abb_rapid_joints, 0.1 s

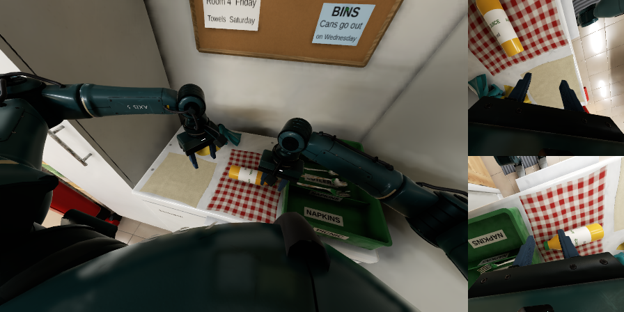R joints 61 18 -73 101 65 -97 79, 400 -6 131, -2 7 -100, 4 100 7, 46. L joints 86 56 -95 117 -95 84 -63, 397 222 173, -1 0 -100, -83 56 0, 57. Torso joints 506. Base. Camera 103 24 581, 62 20 -75, 31 -95 0
T_ROB_R: MoveAbsJ [60.9,17.5,-73.3,100.6,65.5,-97.4,78.7], vmax, fine, tool0;
T_ROB_R: g_MoveTo 46.4;
T_ROB_L: MoveAbsJ [86.0,56.2,-95.0,117.3,-95.5,83.5,-62.5], vmax, fine, tool0;
T_ROB_L: g_MoveTo 57.0;
Set_torso [506.1];
Set_base [0.0,0.0,0.0];

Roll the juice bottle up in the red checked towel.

T_ROB_R: MoveAbsJ [61.7,18.2,-75.2,102.1,66.0,-97.3,71.1], vmax, fine, tool0;
T_ROB_R: g_MoveTo 43.4;
T_ROB_L: MoveAbsJ [85.9,55.7,-96.8,118.9,-96.6,82.1,-56.1], vmax, fine, tool0;
T_ROB_L: g_MoveTo 53.8;
Set_base [-0.1,0.0,0.0];
